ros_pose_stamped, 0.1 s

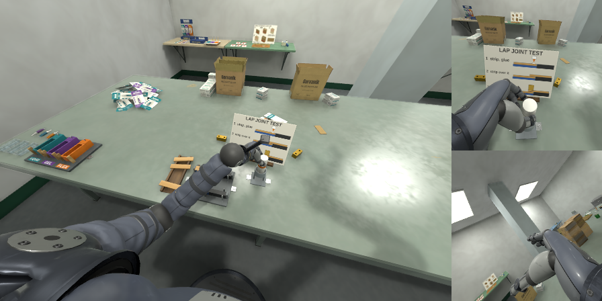R 540 -278 716, 94 33 -2, 31 -88 37, 96, tips 15 -12 123, 21 106 124, 4 106 125, -13 107 122, -28 104 102. L 565 2 142, 19 -60 -77, -95 -31 1, 16, tips 15 -25 124, 15 -68 125, 7 -44 68, -10 -40 61, -21 -40 55. Base. Head 17 45. Camera 128 24 610, 67 21 -71, 30 -95 0
right_pose: {position: {x: 0.5399, y: -0.2778, z: 0.7163}, orientation: {x: 0.671, y: 0.249, z: 0.698, w: 0.015}}
right_gripper: {position: 0.0960}
right_thumb: {thumb_x: 0.0149, thumb_y: -0.0120, thumb_z: 0.1231}
right_index: {index_x: 0.0211, index_y: 0.1056, index_z: 0.1242}
right_middle: {middle_x: 0.0039, middle_y: 0.1063, middle_z: 0.1253}
right_ring: {ring_x: -0.0126, ring_y: 0.1067, ring_z: 0.1216}
right_little: {little_x: -0.0281, little_y: 0.1044, little_z: 0.1022}
left_pose: {position: {x: 0.5646, y: 0.0017, z: 0.1425}, orientation: {x: 0.763, y: -0.552, z: 0.271, w: 0.200}}
left_gripper: {position: 0.0162}
left_thumb: {thumb_x: 0.0149, thumb_y: -0.0250, thumb_z: 0.1243}
left_index: {index_x: 0.0154, index_y: -0.0682, index_z: 0.1254}
left_middle: {middle_x: 0.0067, middle_y: -0.0441, middle_z: 0.0683}
left_ring: {ring_x: -0.0097, ring_y: -0.0400, ring_z: 0.0609}
left_little: {little_x: -0.0208, little_y: -0.0400, little_z: 0.0546}
base: {forward: 0.0000, left: 0.0000, turn_left: 0.000}
head: {pan: 0.304, tilt: 0.788}

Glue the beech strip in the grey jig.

right_pose: {position: {x: 0.5398, y: -0.2776, z: 0.7164}, orientation: {x: 0.671, y: 0.249, z: 0.698, w: 0.015}}
left_pose: {position: {x: 0.5639, y: 0.0028, z: 0.1754}, orientation: {x: 0.763, y: -0.552, z: 0.271, w: 0.200}}
left_gripper: {position: 0.0014}
left_thumb: {thumb_x: 0.0159, thumb_y: -0.0384, thumb_z: 0.1213}
left_index: {index_x: 0.0170, index_y: -0.0560, index_z: 0.1224}
left_middle: {middle_x: 0.0067, middle_y: -0.0441, middle_z: 0.0664}
left_ring: {ring_x: -0.0097, ring_y: -0.0400, ring_z: 0.0586}
left_little: {little_x: -0.0208, little_y: -0.0399, little_z: 0.0528}
head: {pan: 0.302, tilt: 0.787}
